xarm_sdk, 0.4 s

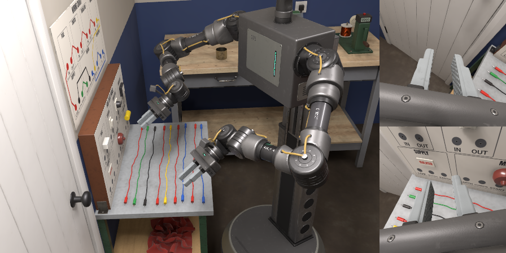R 581 -206 259, 86 0 -52, 0 -100 0, 27. L 584 204 260, 86 0 -52, -1 -100 0, 27. Base. Camera 984 1133 1128, -35 -76 -54, -89 45 -5
right.set_servo_cartesian([581.2, -206.1, 258.8, -179.9, -59.0, 0.0])
right.set_gripper_position(209)
left.set_servo_cartesian([584.4, 203.7, 259.8, -179.8, -59.0, -0.6])
left.set_gripper_position(207)
base.move(0.0, 0.0, 0.0)

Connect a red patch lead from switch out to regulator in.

right.set_servo_cartesian([581.0, -205.7, 258.9, -180.0, -59.0, 0.0])
left.set_servo_cartesian([584.1, 203.9, 259.9, -179.8, -59.0, -0.6])
base.move(8.5, -0.9, -12.8)
